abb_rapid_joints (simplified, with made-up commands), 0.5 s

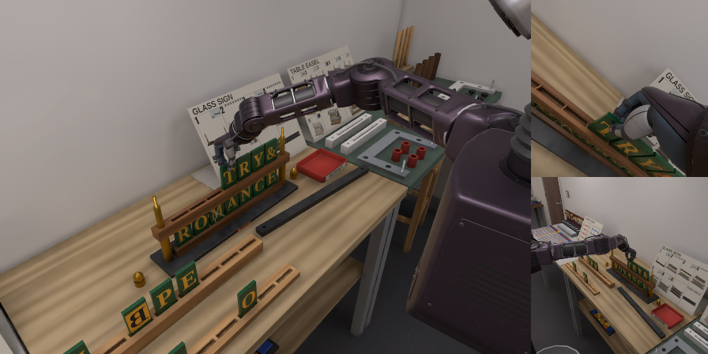R joints 93 32 -113 70 67 -47 60, 663 -177 193, 0 0 -100, 100 -10 0, 4, tips 13 31 105, 20 48 106, 5 48 106, -8 34 53, -18 33 48. Torso joints 797. Base. Camera 85 403 729, 50 -65 -58, -80 -60 -1
MoveAbsJ [93.1,31.8,-112.9,70.2,66.8,-46.8,59.6], v10, fine, tool0;
g_MoveTo 3.7;
Set_thumb [12.7,31.2,104.6];
Set_index [19.5,47.5,105.8];
Set_middle [5.1,47.5,105.7];
Set_ring [-8.4,33.7,53.1];
Set_little [-17.9,32.8,48.3];
Set_torso [797.1];
Set_base [0.0,0.0,0.0];

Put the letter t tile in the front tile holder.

MoveAbsJ [95.2,32.7,-112.1,72.4,67.6,-49.1,59.3], v40, fine, tool0;
g_MoveTo 0.0;
Set_thumb [13.9,43.7,100.9];
Set_index [18.7,40.5,102.8];
Set_middle [5.2,40.3,102.8];
Set_ring [-8.3,33.7,49.6];
Set_little [-17.4,33.5,44.5];
Set_base [0.2,0.0,0.0];
